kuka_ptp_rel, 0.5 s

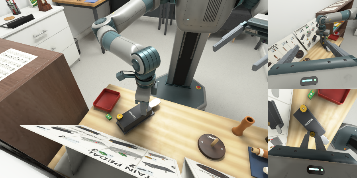R joints 76 33 -73 86 -102 98 138, 680 -208 72, -1 0 -100, -100 -4 1, 24. L joints 52 31 -27 136 -124 81 18, 587 56 324, 61 -69 -39, -77 -63 -11, 128. Torso joints 600. Base. Camera 1035 -145 590, -65 -19 -73, -25 97 -3

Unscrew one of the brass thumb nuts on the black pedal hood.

R: PTP_REL {A1 1.91, A2 0.31, A3 -3.24, A4 0.10, A5 1.60, A6 -1.81, A7 -56.80}
R: GRIP(0.0)
